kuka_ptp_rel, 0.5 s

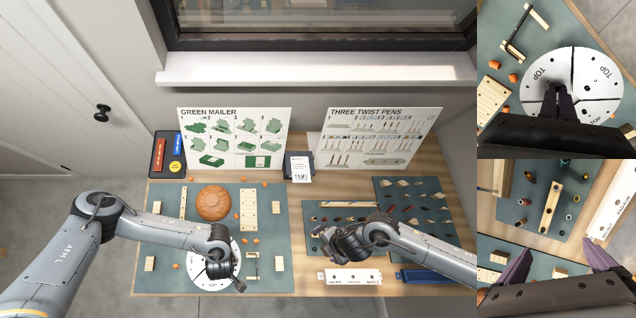R joints 20 66 -71 119 -55 -42 3, 219 -299 990, 0 0 -100, -86 -51 0, 94. L joints 47 16 -114 103 -62 -49 -155, 167 52 937, 1 1 -100, -53 85 0, 8. Torso joints 786. Base. Head 0 69. Camera 216 0 1814, 36 0 -93, 0 -100 0

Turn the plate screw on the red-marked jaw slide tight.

L: PTP_REL {A1 0.12, A2 0.00, A3 0.02, A4 0.21, A5 -0.32, A6 -0.05, A7 0.03}
L: GRIP(20.0)
